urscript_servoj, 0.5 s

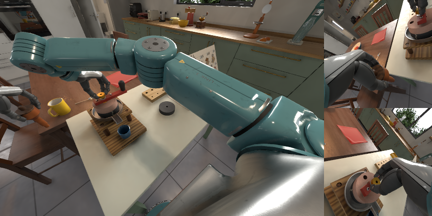R joints 111 -5 -94 54 -114 108 -67, 617 -47 207, 1 0 -100, 49 -87 1, 23, tips 16 28 124, 21 65 125, 4 66 125. L joints 92 31 -62 65 76 -71 -6, 681 198 193, 0 0 -100, -82 57 0, 46, tips 16 -14 124, 21 -74 125, 4 -75 125. Torso joints 239. Base. Camera 162 -46 494, 57 -41 -71, -59 -81 0
servoj([1.9306, -0.0852, -1.6371, 0.9376, -1.9832, 1.8931, -1.1765]) # right
rq_move(194) # right
set_thumb([0.016, 0.028, 0.124]) # right
set_index([0.021, 0.065, 0.125]) # right
set_middle([0.004, 0.066, 0.125]) # right
servoj([1.6120, 0.5438, -1.0775, 1.1301, 1.3318, -1.2452, -0.1007]) # left
rq_move(133) # left
set_thumb([0.016, -0.014, 0.124]) # left
set_index([0.021, -0.074, 0.125]) # left
set_middle([0.004, -0.075, 0.125]) # left
set_torso([0.239])
set_base([0.000, 0.000, 0.0000])

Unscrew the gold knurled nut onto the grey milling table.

servoj([1.9238, 0.3413, -1.5836, 1.5124, -2.0062, 1.3428, -1.9749]) # right
rq_move(234) # right
set_thumb([0.016, 0.037, 0.122]) # right
set_index([0.021, 0.060, 0.124]) # right
set_middle([0.004, 0.064, 0.124]) # right
servoj([1.6156, 0.5433, -1.0769, 1.1300, 1.3321, -1.2481, -0.0999]) # left
rq_move(173) # left
set_thumb([0.017, -0.042, 0.118]) # left
set_index([0.020, -0.057, 0.121]) # left
set_middle([0.005, -0.065, 0.122]) # left
set_torso([0.237])
